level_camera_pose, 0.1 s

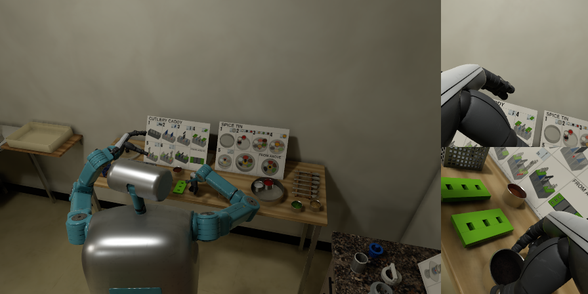R -175 1155 1205, -17 98 -5, -27 0 96, 35, tips 15 12 124, 15 81 125, 6 43 73. L -363 770 1105, 86 39 33, 20 34 -92, 96, tips 15 12 123, 21 -106 124, 4 -106 125. Base. Camera 1194, -1 59 81, 100 2 0
R456789551483598495473500596035t500500500i500500500m500500500 L409693526586539533520534408096t500500500i500500500m500500500 B500500500

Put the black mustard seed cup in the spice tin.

R456787551483598495473500596019t501510499i501490499m500500497
